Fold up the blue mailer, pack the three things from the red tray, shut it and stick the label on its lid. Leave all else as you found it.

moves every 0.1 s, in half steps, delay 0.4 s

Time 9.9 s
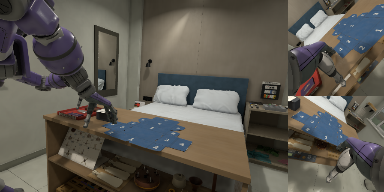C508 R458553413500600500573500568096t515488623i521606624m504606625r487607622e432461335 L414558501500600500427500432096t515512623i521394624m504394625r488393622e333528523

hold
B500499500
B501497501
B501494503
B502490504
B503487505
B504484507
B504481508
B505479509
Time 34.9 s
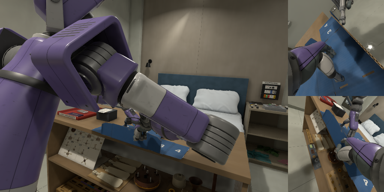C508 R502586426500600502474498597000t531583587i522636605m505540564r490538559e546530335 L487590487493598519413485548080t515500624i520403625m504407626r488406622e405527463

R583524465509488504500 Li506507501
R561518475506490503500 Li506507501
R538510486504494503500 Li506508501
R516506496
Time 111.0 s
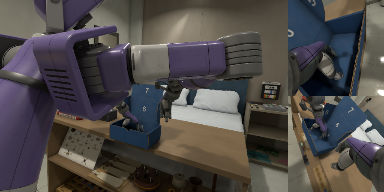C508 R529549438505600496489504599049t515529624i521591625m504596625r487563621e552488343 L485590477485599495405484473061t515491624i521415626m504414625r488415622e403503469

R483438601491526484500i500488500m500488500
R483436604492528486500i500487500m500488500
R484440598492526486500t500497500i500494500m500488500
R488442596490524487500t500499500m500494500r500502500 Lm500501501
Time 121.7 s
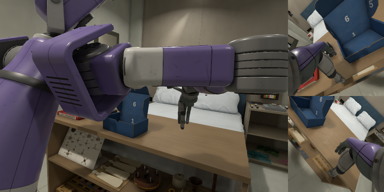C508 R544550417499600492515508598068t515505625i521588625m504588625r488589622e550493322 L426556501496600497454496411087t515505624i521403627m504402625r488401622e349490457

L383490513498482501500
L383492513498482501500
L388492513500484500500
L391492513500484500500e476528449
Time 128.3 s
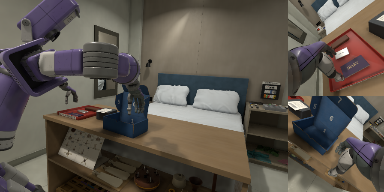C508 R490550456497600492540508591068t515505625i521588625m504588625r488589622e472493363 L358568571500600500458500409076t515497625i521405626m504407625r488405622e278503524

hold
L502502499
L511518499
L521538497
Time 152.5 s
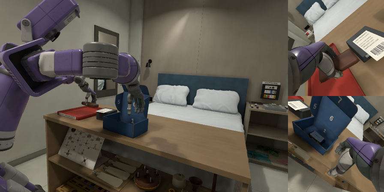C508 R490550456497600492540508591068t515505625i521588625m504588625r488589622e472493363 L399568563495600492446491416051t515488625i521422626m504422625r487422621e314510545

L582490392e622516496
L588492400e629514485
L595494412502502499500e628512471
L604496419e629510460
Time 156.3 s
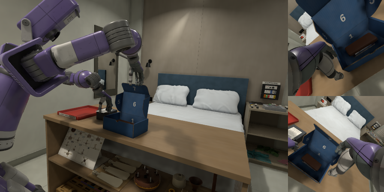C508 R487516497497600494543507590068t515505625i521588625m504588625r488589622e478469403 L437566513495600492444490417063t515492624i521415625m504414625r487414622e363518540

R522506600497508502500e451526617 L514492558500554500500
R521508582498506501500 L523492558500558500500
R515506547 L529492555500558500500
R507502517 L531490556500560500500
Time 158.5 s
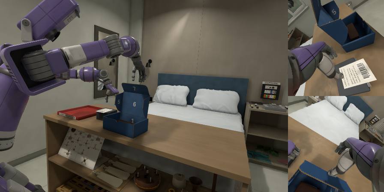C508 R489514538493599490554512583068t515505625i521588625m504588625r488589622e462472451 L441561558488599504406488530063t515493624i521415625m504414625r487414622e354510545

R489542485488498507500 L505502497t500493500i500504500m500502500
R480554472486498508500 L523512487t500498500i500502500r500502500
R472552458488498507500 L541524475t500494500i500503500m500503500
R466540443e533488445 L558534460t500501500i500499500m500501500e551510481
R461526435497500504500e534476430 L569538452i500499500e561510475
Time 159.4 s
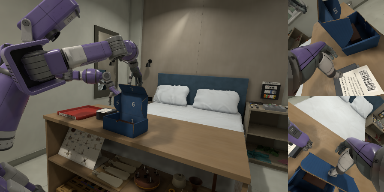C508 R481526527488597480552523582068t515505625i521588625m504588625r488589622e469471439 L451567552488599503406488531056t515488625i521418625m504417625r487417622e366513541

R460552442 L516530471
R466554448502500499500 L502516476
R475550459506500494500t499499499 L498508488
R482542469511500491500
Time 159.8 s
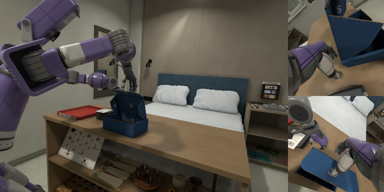C508 R473532514487597480552524582067t515506625i521588625m504588625r488589622e474470428 L463575543488599503405487530057t515489625i521417625m504417625r487417622e375516535

R486536478519500489500
R492532486523500487500t500501500
R496528493523500485500e508516482
R500528500523500485500t500502501m500499500
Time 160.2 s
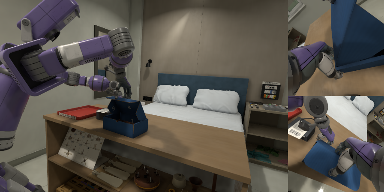C508 R466543503489598482552521583068t515505624i521588625m504589625r488589622e477471420 L465579538488599504405488530057t515489625i521417625m504417625r487417622e376518533

R504526507521498488500t500503501
R509526511516500491500t501504501
R512528516t501506500
R515528523500500500500i500497501m500499500r500495500
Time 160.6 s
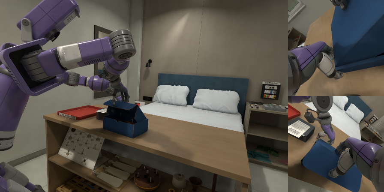C508 R464550500500600500553500585071t514503624i521588625m504589625r488589622e479476413 L465579538489599504405488529057t515489625i521417625m504417625r487417622e376519534

R517528527493500504500t501511501i500495501m500498500r500493500
R516524525490500506500i500495500 Li501501500
R513518515r500498500
R507512508496500500500m500498500
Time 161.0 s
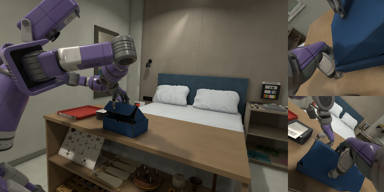C508 R466556502505599509553490584073t514501624i521588625m504588625r488589622e481481415 L465579538488599504405488529058t515489625i520417625m504417625r487417622e376519534

Li501501500
Rt501508500r500499500e498496505
hold
Rt501506500i500499500m500499500
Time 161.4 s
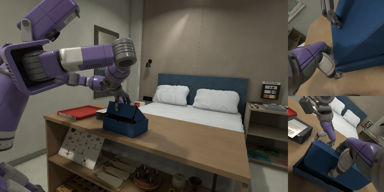C508 R468559506502600505553495585068t514503625i521585625m504587625r488583622e480482419 L465579538488599504405488529058t515489625i521417625m504417625r487417622e376519534

Rt500505500 Li501501500
R503508501t500503500i500501500m500501500 Lt500497500i501503500m500503500r500503500
R501512497502502499500t500502500 Lt500492500i500509500m500509500r500508500
R498518492507502496500 Lt500488500i500512500m500512500r500512500
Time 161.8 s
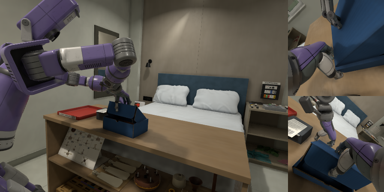C508 R468559506503600505553495585067t514504624i521585625m504587625r488583622e480481419 L465579538488599504405488529058t515489625i521417625m504417625r487417622e376518533

R495524487509502492500r500501500 Lt500493500i500512500m500511500r500511500
R491530484511500491500t501506500m500499500 L499500498t500502500i501505500m500506500r500506500
R490530483510500494500t501510501i500497501m500497501 Li501506500
R489528481i500496501 L499498498t500498499i501502499r500502500
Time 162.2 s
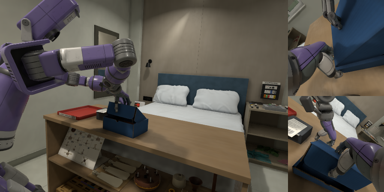C508 R467561505505600508553491584072t514501624i521587625m504588625r488583621e481483418 L465579538488599504405488529047t515485625i520422625m504425626r487424622e376519533

R492526482490502506500i500495500m500495500 L500482500t501483497i500508498m500504498r500503500
R494526485476502514500t500506500m500493499r500499500 L499462503500498500500t502470493i500515496m501507497
R496522493470500517500t501507500i500495500m500494499r500499500e496488521 L497442504499494498500t503464489i500518495m501509496
R499520498471500518500t501508500i500495500m500495500e495492524 L495430503499488498500t503474492i500512497m500506498e482462521
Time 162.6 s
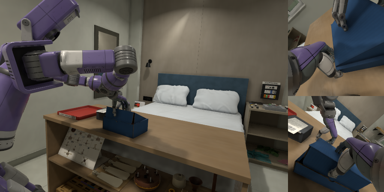C508 R465565502509598515552482583072t514503624i521588625m504591625r488584621e482489415 L465579538488599504405488529044t515487625i521426626m504431626r487430622e376519534

R500514500478500514500t501509500i500494500m500496500r500499500 L484440500501476497500t502488497i500507499m500502500r500498500e465462527
R501504502489500509500t500495500i500505500m500502501r500505500 L471460498500464496500t498522508i500488504m500491504e448472529
R501490497493498504500i500507500m500504501 L460480495499456494500
R501490497i500508500r500505500 L473494497500468496500
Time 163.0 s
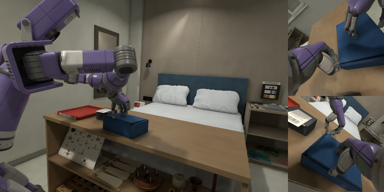C508 R464571499498600497554504584059t515511625i521584625m504586625r488583621e481488418 L464568538489599503404488525000t517454616i521443621m504440622r487433622e374513537

R503494501i500502500m500502500
Ri500499500
Rm500499500
hold
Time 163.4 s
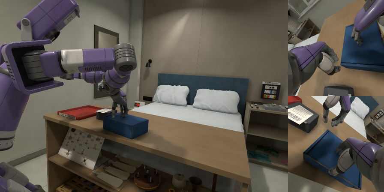C508 R463569499494599491553511584067t515507625i521589625m504588626r488588621e481486419 L457562538492600501400492498027t515474624i521432625m504431625r487431622e363509542

R500498500 L497500499500498500500
R503492501 L489498497501488497500
R507482501500496500500 L477496497501474497500
R518470495502486499500 L464496493502458495500
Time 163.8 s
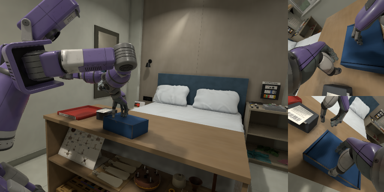C508 R464569499494599491553511584068t515506625i521589625m504589626r488589622e481486419 L458562538492600501400492497029t515475624i521431625m504431626r487431622e363509542

R530466488502474499500 L453498490502448492500
R548474482500460500500e505498444 L447500488505444488500
R558486481498450501500e509512447 L447502488508446486500
R563492481500444500500 L447506488513452481500
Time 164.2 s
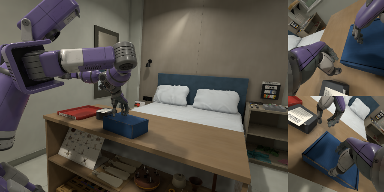C508 R466565498495599491549510587067t515506625i521588625m504588626r488589622e481484416 L453562537495600501402495479029t515475624i521431625m504431626r487431622e358508544

R565492484502444499500 L447506488518460479500
R565494484502444499500e506544478 L447510486523464476500
R568492487502440499500 L444512486532466471500
R567494488500440500500 L446516485535468469500e490548490
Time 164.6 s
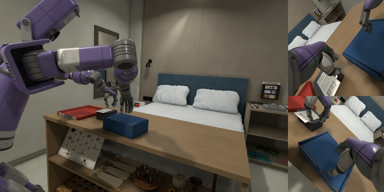C508 R476561495497599490521511597067t515506625i521588625m504588626r488589622e482484408 L443562535503600505416506446029t515476624i521431625m504431626r487431622e351510546

R567490492500440500500 L447518486539472467500e497552483
R554492495502450499500 L451524491540478466500e500558479
R540496498502462499500 L457530497543482467500e501560477
R522498499499478498500 L466536501547488469500e490570469
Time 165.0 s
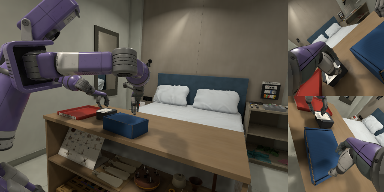C508 R491560492502600491479509597067t515506625i521588625m504588626r488589622e483492403 L431563533520594528437534430029t515476624i521431625m504431626r487431622e344518545

L470540503548494471500e473578460
L477536504538498478500e470564464
L484528504528500484500e477546472
L495514503516500491500e487524485
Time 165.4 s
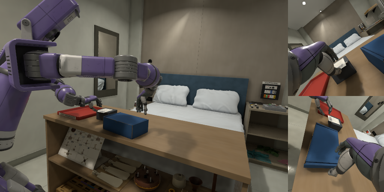C508 R502558491504600493446508584067t515506625i521588625m504588626r488589622e483497411 L421569532537569562465572441029t515476624i521431625m504431626r487431622e342534539

hold
L500502500
hold
L501500502
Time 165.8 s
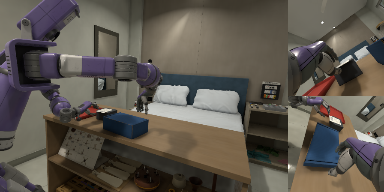C508 R502558491505600492446509584067t515506625i521588625m504588626r488589622e483497411 L417573534544550575475587457029t515476624i521431625m504431626r487431622e338544534

L506504510e494504497
L512508521e489510492
L516510528e486512492
L517510534e489510492
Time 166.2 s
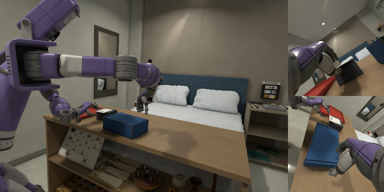C508 R502558491505600492446509584067t515506625i521588625m504588626r488589622e483497411 L417574534544549575476587458029t515476624i521431625m504431626r487431622e337545533

L516508532e494504497
L512504525
L506502515
hold
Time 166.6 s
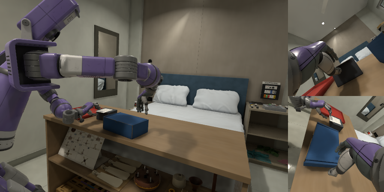C508 R502558491505600492446509584067t515506625i521588625m504588626r488589622e483497411 L420575539544549575476587458029t515476624i521431625m504431626r487431622e335546532

hold
hold
Lt500494500i500504500m500506500r500506500
hold
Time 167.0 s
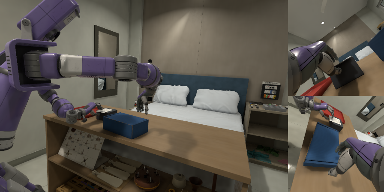C508 R502558491505600492446509584067t515506625i521588625m504588626r488589622e483497411 L422576543544549575476587458029t515476624i521431625m504431626r487431622e334546532

Lt500494500i500504500m500506499r500506500
Lt500496500i500504500m500506499r500506500
Lt500496500i500504500m500505500r500506500
Lt500496500i500504500m500504500r500506500
Lt500496500i500504500m500504500r500506500
Lt500496500i500504500m500505500r500506500
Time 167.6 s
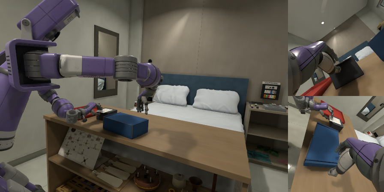C508 R502558491505600492446509584067t515506625i521588625m504588626r488589622e483497411 L422576543544549575476587458018t515469624i521436625m504437625r487437622e334546532

Lt500495500i500504500m500505500
Lt500495500i500505500m500505500r500503499
Lt500499500i500505500m499500500
Li500505500
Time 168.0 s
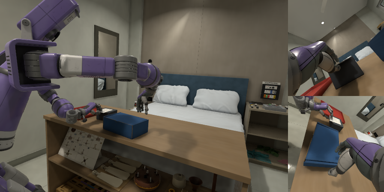C508 R502558491505600492446509584067t515506625i521588625m504588626r488589622e483497411 L422576543544549575476587458008t515465624i521441625m504443625r487445622e334546532

Lt500495499i500501500m500502499
Lt501487496i500503498m501505498
Lt502481494i500506497m501506498r501502499
Lt502481493i499509496m500507497
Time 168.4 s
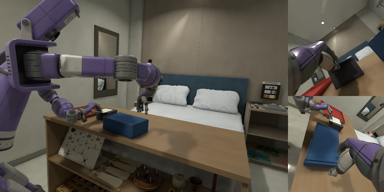C508 R502558491505600492446509584067t515506625i521588625m504588626r488589622e483497411 L422576543544549575476587458002t515463625i521446626m504446626r487448622e334546532

L500502500t501484494r501503499
L498500497i499510496m500508496
L495494487
L487486473500500500500r501504498
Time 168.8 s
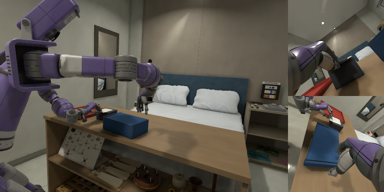C508 R502558491505600492446509584067t515506625i521588625m504588626r488589622e483497411 L422576543544548575476588458000t515459624i521446625m504446626r487448622e334546532

L481472458
L481452458r500501499e481510490
L494438464500502500500e480516484
L510432469500504500500e498508492
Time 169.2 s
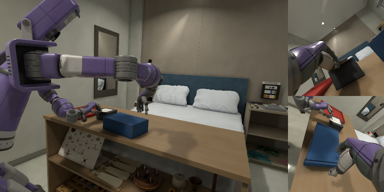C508 R502558491505600492446509584067t515506625i521588625m504588626r488589622e483497411 L422575543544548576476588458000t515458624i521446625m503446626r488448622e334546532

L531434469502508499500
L558444468502512499500
L581460464502516499500t500492497i500507497m501504498r500499501
L597472460501516497500e579504490
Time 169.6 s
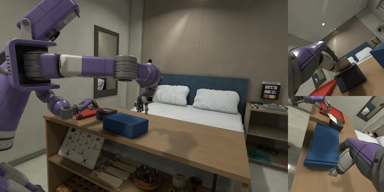C508 R502558491505600492446509584067t515506625i521588625m504588626r488589622e483497411 L419564533545549575475587458000t515457624i521447625m503448625r488450620e331549530

L600482453501514497500t501490496m501505498e589504482
L596488446502510499500t501488495i499508497r500501500e591508470
L596494439500508500500t501486494e593510457
L596498434500504500500m501505497e596508446
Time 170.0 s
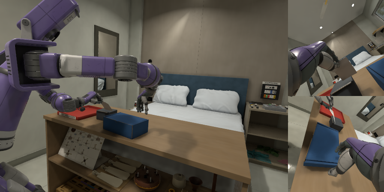C508 R502558491505600492446509584067t515506625i521588625m504588626r488589622e483497411 L434553525552548571472588462000t515458624i521447625m503448625r488449621e345549528

L588504437i499509496r500501499e588506439
L578512442e573506438
R495502503 L555520455e549506449
R484504509500498500500 L531532466e527508462
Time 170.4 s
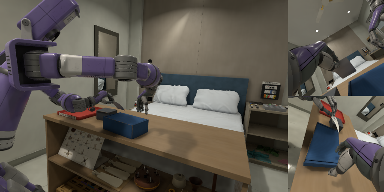C508 R502558491505600492446509584067t515506625i521588625m504588626r488589622e483497411 L455550513557547567470588464000t516458624i521447625m504448625r488450621e365551519

R468506520500492500500 L511540475
R446512535500488500500 L498544480
R435518539499488498500 L489544481
R436522534499488498500 L487544482
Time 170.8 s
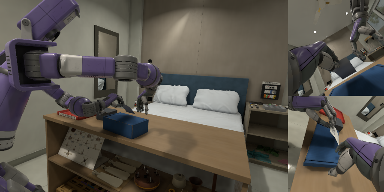C508 R502558491505600492446509584067t515506625i521588625m504588626r488589622e483497411 L470553502557547568470588464000t516458624i520447625m505448625r488451620e376552509

R448526522500490500500e497504520 L489534485
R464534504500494500500 L492522491
R478536494
R490534490 L499502498
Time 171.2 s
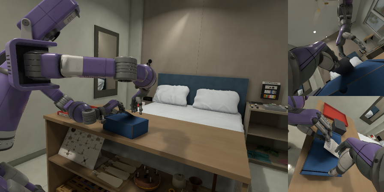C508 R491561497506600492440510580067t515506625i521588625m504588626r488589622e482498415 L470562497557547567470588464000t516458624i520447625m505448625r488451620e376556504

R494528494
R498524497
R501524497
Rm500501500
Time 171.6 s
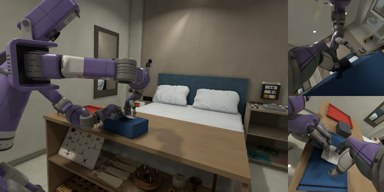C508 R483568499507599492437511577067t515506625i521588625m504588626r488589622e482499417 L468567495557547567470588464000t516458624i520447625m505448625r488451620e375558502

Ri499503501
Ri499504501m500502500
hold
Ri499505500 L501500502500500500500
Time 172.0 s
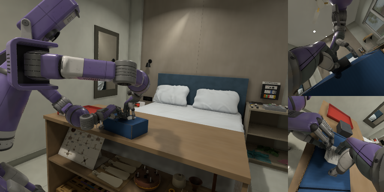C508 R482570499506600494437508577066t515506625i522586625m504587625r488589622e482501416 L468568495557547567469588464000t516459624i520447625m505448625r488450621e375558502

hold
R503520496i499506500 L500500500t500486495i500508497r501503499
hold
Ri498506500 L501502502
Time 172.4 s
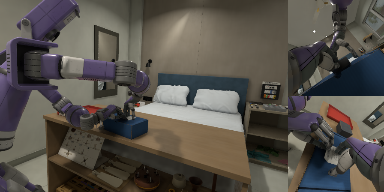C508 R482570499505600495436507577066t515506625i521586626m504588625r488589622e482502416 L469568495557547567469588464000t516459624i520447625m505448625r488449621e375558502

Ri498507500
hold
Ri499507499m501501500 Lm500505498r500504498
Ri499508499
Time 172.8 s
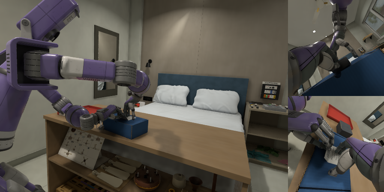C508 R482570499505600495436507577066t515506625i521586626m504588625r488589622e482502416 L468568495557547567469588464000t516459624i521447625m505448625r488449621e375558502

Rm501501501
R501520497494500497500 Lt500491497i500505498m500503499r501503499
Lt500498500i500501500m500501500r500501500
Ri499508500 Lt500501500i500499500m500499500r500499500
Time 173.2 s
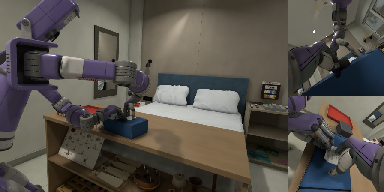C508 R482570499505600495436507577067t515506625i521587625m504589625r488589622e482502416 L469568495557547567469588464000t516459624i521448625m505448625r488449621e375558502

Rm501500502 Lt500501500i500498500m500498500r500498500
Lt500502499m500497499r500498500
Lt500503500i500497500m500497500r500497500
R503520496i500505499 Lt499508500i500493500m500492500r500492500
Ri501504499 Lt499508500r500492500
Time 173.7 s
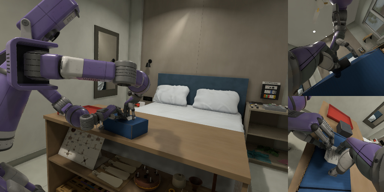C508 R482570499505600495436508577068t515506625i520589626m504589625r488589622e482502416 L469568495557547567469588464000t516460624i521446625m504447625r487447622e375558502

Lt498509500r500494500
Ri501500500m501502502 Lt498507500
Ri501498500 L501500502498500501500
Ri500497500m500502502 L499494498494500506500
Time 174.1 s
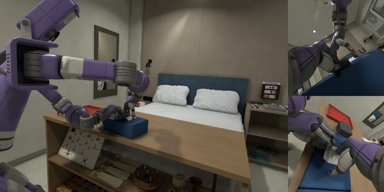C508 R482570499506600495436507577070t515506625i520593625m504587625r488589622e482502416 L468568495557547567469588464011t516466624i521440625m504440625r488440622e375558502

Ri500496500m500503502 L497490495485500513500
Ri500496501 L496490489468500525500t498499500i500499500
Ri500496501 L493488483458500535500t497496500e505498497
Ri500496501m498505503 L487486477455502539500t498496500e512496493
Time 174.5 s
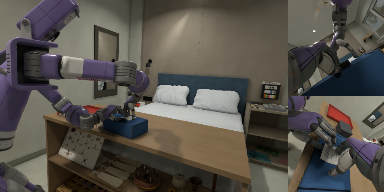C508 R481570499506600495436508577069t515506625i521593625m505587625r488589622e482502416 L468568495556550566468587462020t516473624i521439625m504438625r487438622e375558502

L481484474458502535500t498496499e511496491
Ri498497500m498507502 L467482477466502529500t499497499
Rm498507502 L452484492475500521500t501498500
Rm498507502 L436482500486498512500
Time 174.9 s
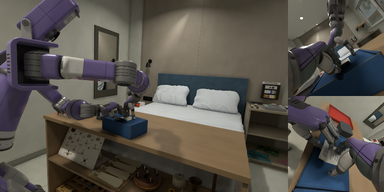C508 R481570499505600495436508576067t515506625i522590625m506585625r488589622e482502416 L467568493544573552453568444019t515472625i521438625m504438625r487438622e375558502

Rm497508502 L423480502494498506500t501500500
Ri500498500 L422480505497500504500e464510522
L434484505497500504500e471504521
Rm497509502 L461490504
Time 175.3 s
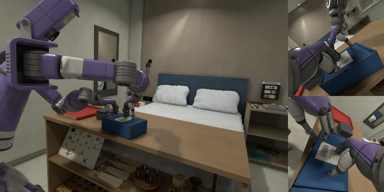C508 R481570499506600495436508576066t515506625i521588625m505586625r488589622e482502416 L455564489528590533442543431015t514468624i521438625m504438625r487438622e373559501

Ri500499500 L483496503
Rm497509502
hold
Ri500501500
